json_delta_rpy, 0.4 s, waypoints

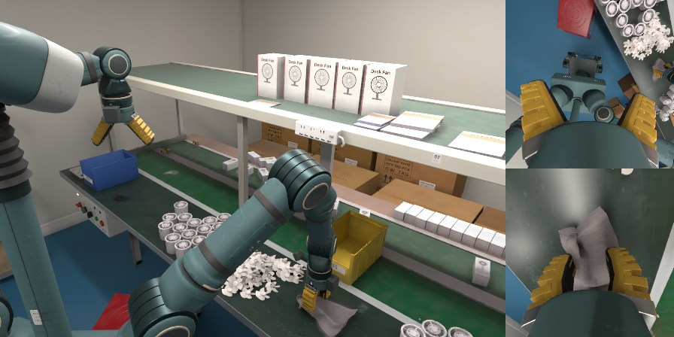R 332 -540 37, 0 0 -100, 70 -71 0, 45. L 391 -34 497, 0 0 -100, 0 -100 0, 87. Camera -443 -348 796, 91 -1 -40, -1 -100 0

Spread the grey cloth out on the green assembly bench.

{"right": {"position": {"x": -0.5, "y": 0.9, "z": -22.9}, "rotation": {"roll": 0.0, "pitch": 0.0, "yaw": 0.3}, "grip": 0.50}, "left": {"position": {"x": 0.2, "y": -0.1, "z": 0.0}}}
